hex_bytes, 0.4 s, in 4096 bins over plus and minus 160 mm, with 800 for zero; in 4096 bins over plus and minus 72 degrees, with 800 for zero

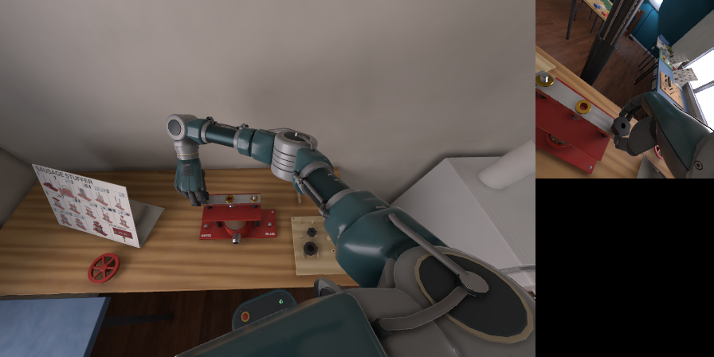R -215 557 310, -1 100 -3, 6 -3 -100, 33, tips 15 22 124, 24 70 125, 6 70 125, -10 40 66, -22 39 60. Base. Camera 839, 0 83 56, 100 0 0

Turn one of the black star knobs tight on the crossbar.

80A8178198087E8C28D698098767E97F97DC7F78017E07F78018017DA80A80C7E5800800800
